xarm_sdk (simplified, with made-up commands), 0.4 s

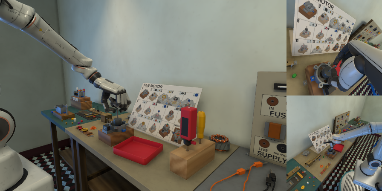R 550 -49 134, 4 -7 -100, 54 -84 9, 4, tips 24 48 154, 25 86 157, 9 62 102, -14 57 91, -30 55 84. Base. Camera -56 -627 366, 81 56 -17, 57 -82 -1
arm.set_servo_cartesian([550.5, -49.2, 133.9, 175.0, 0.2, 32.9])
arm.set_gripper_position(28)
arm.move_thumb(24.2, 48.2, 154.3)
arm.move_index(25.1, 86.0, 156.8)
arm.move_middle(9.3, 61.9, 101.9)
arm.move_ring(-13.7, 57.2, 91.3)
arm.move_little(-30.4, 55.3, 84.1)
base.move(0.0, 0.0, 0.0)

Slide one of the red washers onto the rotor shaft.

arm.set_servo_cartesian([549.8, -46.9, 158.0, 175.0, 0.2, 33.4])
arm.set_gripper_position(36)
arm.move_thumb(24.2, 47.2, 154.3)
arm.move_index(25.0, 87.0, 156.8)
arm.move_middle(9.1, 61.7, 105.2)
arm.move_ring(-13.7, 57.2, 93.5)
arm.move_little(-30.0, 55.4, 84.2)
base.move(0.0, 0.2, 0.0)
